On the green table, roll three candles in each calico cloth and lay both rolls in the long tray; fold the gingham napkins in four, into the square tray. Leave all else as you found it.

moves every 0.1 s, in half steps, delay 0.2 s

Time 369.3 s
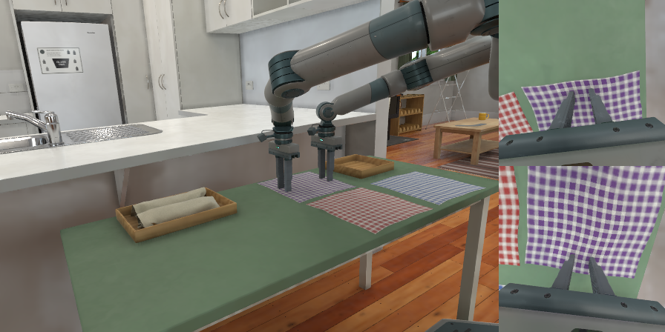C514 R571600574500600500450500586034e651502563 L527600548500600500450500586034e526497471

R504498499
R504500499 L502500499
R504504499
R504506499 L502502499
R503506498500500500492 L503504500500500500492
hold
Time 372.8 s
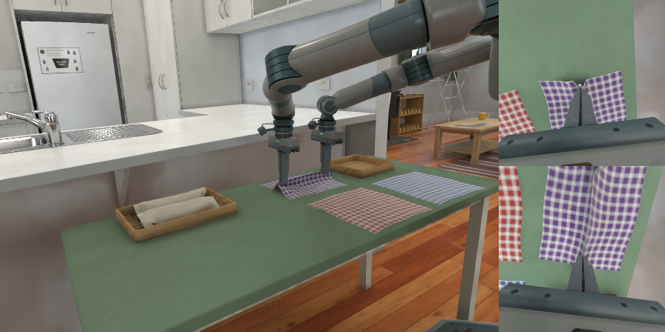C514 R570592576497600504449495586002e654496568 L526592550497600504450495586002e523492468

R492436516510500507500e505458516 L491438514510500507500e488468491
R490432520514500509500e506454518 L490432520514500509500e488464491
R490432523517500510500e506454515 L490430523516500511500
R490434523517500510500e504460512 L488432524516500511500
R490438523516500508500e504462509 L490438523514500509500
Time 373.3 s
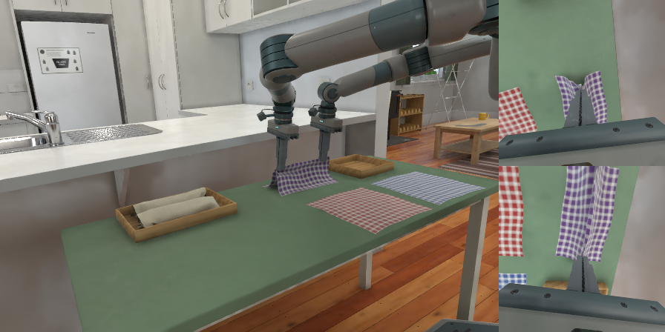C514 R568579579492599512450486585002e656486572 L524579554493599512450486586002e520485464

R492450519513500508500 L490448520513500508500
R495462516509500506500 L494462515509500506500
R499476508 L496476508
R501486504 L500488503504500502500
hold
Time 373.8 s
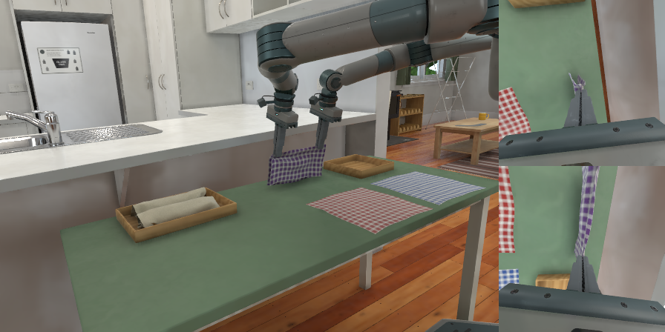C514 R566568584487597521451475583002e657480574 L522568558487597521451476584002e519480462

hold
hold
hold
hold
hold
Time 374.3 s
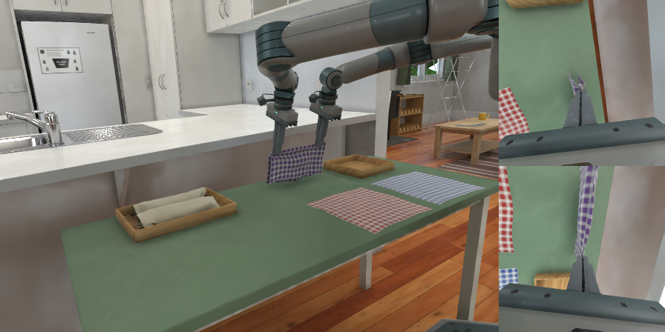C514 R566568584487597522451475583002e657480574 L521568558487597522451474583002e518480461

hold
hold
hold
L503496500
hold
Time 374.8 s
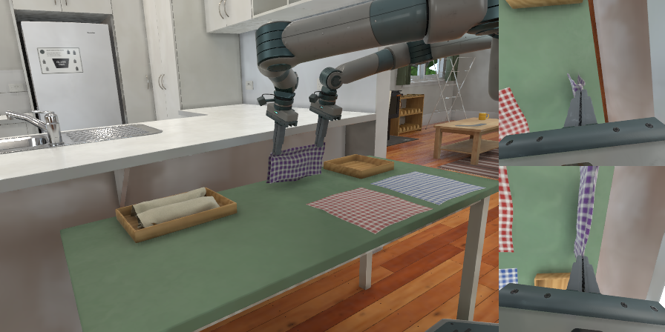C514 R566568584487597522451475583002e657480574 L521568558487597522451474583002e518480461

hold
hold
R507502490504500502500 L507502490501500502500
R514506479505500504500 L513506478504500502500
R522512466508500504500 L522512466506500505500
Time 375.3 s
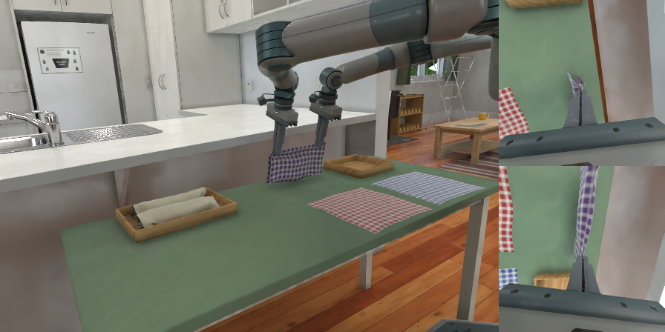C514 R566568584487597522451474583002e657480574 L522568558487597522451474583002e518480461

R526514458509500506500 L526514458509500506500
R526516458509500506500 L528516457509500506500
R526518461508500504500 L526516461508500504500
R524518465507500502500 L524516465508500504500
R522518466507500502500e499504498 L520516467506500505500
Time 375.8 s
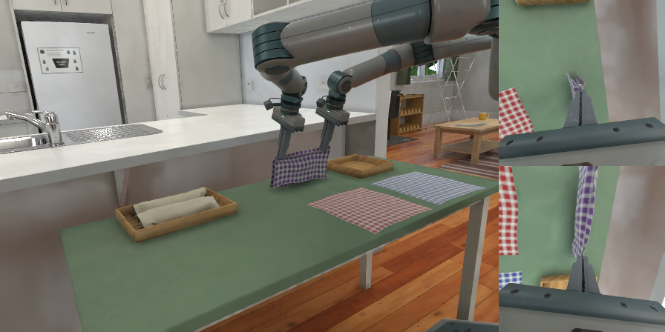C514 R570571576483594528452467581002e660481576 L526571551484595528452468582002e516482453

R522518469508500504500e499506498 L520518467506500505500
R520518467 L522520466505500504500
R523522468505500504500 L522522466507500502500
R522526469505500504500 L523526468507500502500
R520530467505500504500 L520530467505500504500
